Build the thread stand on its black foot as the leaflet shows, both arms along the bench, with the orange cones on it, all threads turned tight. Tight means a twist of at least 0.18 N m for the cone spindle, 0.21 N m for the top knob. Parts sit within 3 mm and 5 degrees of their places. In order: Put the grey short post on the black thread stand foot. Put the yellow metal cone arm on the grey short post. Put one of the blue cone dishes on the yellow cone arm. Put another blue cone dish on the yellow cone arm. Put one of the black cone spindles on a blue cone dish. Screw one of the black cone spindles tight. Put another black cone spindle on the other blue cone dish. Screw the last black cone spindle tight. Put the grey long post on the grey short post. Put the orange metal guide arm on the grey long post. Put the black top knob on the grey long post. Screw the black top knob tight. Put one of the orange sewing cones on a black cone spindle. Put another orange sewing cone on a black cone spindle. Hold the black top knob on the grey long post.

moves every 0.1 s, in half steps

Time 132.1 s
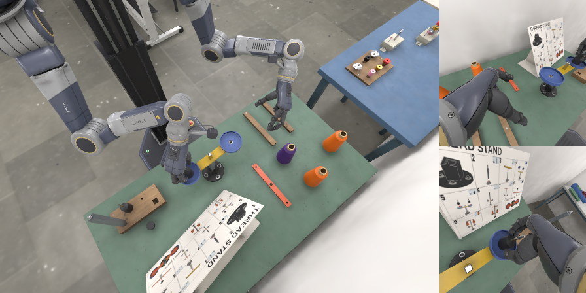C566 R472670306506600503469505405038t515520624i524573625m507574625r490541561l479540555e403644325 L542671360444579476462500592096t515511624i524397625m506396625r490460566l478461560e494650426

R498510501504498498500r500500502l500500502
R497510499501470497500r500500502
R497504499495428496500l500500502e431516511
R496500502493406495500r500500502
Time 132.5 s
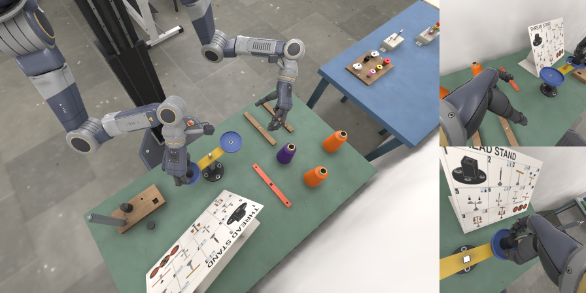C566 R472672306507600505495506400039t515520624i524574625m507574625r491540564l478540557e395646327 L542671360443579476462500592096t515511624i524397625m506396625r490460566l478461560e495650426

R496498502492402493500r500500502l500500502e408514528
R498496501492402493500
R498498501493400495500e418486492
R501498502493400495500l501499501
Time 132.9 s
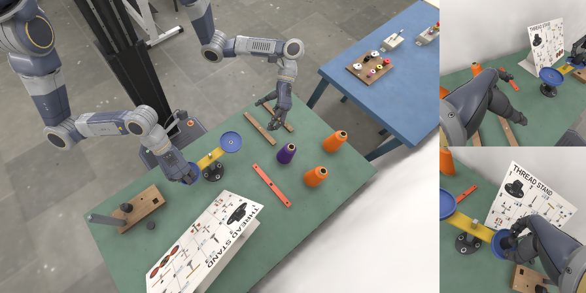C566 R472672306507600505566499425039t515520624i524574625m507574625r491540565l478540559e376646330 L542671360444579476462500592096t515511624i524397625m506396625r490460566l478461560e495650426

R498500501494400494500t500501500i500499500m500498500e434440425
R496500502494404494500t500510500i500491500m500490500
R496500500494408494500t500512500i500489500m500488500
R497498499497430495500t500508500i500492500m500496500
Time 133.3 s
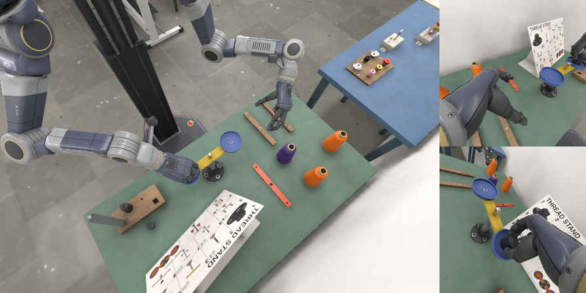C566 R472672307507600504599494489027t516525625i524567625m507567626r491540566l479539560e365632312 L542671359444579477462500592096t515511624i524397625m506396625r490460566l478461560e495650426

R499496498498468496500t500508498i499500499m500498498l500500499
R500498500500494500500t500523492i498493497m499491495r499500497l500500497
Rt501530488i497488496m499486493
Rt500522492i498489497m499487495r500500497l501500497
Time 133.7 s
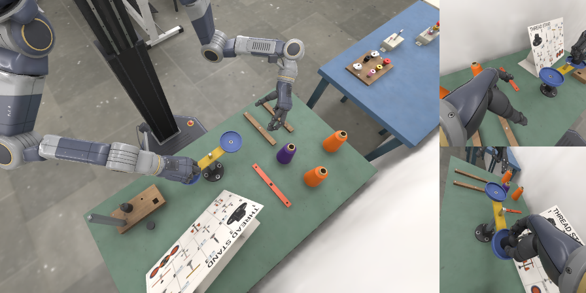C566 R472672306507600505600493502024t516529624i524568625m506568625r490540563l479539557e365628308 L542671360444579477462500592096t515511624i524397625m506396625r490460566l478461560e494650426

Rt501524491i498485496m500483494r500500497l501501497
hold
Ri499486496m500484494r500500497l500500498
Ri498487496r500501497l500500498
hold
